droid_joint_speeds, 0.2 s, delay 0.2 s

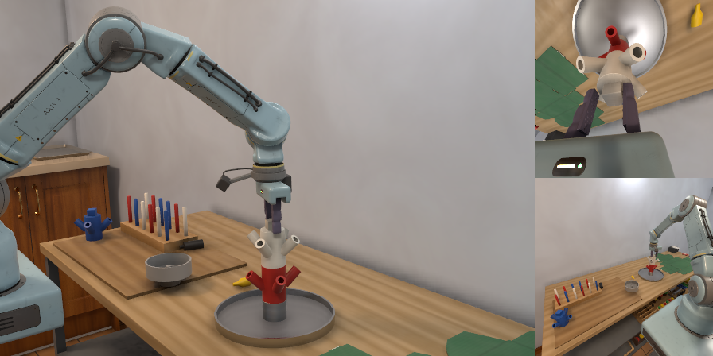R joints 41 42 22 90 -36 60 -7, 565 -255 208, 0 -1 -100, 35 94 -1, 37. Torso joints 582. Base. Camera -105 -1153 521, 58 79 -20, 80 -60 -3

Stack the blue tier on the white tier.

[-0.03, -0.21, 0.04, -0.03, 0.01, 0.27, -0.15, 0.49, 0.000, 0.000, 0.000, 0.00]
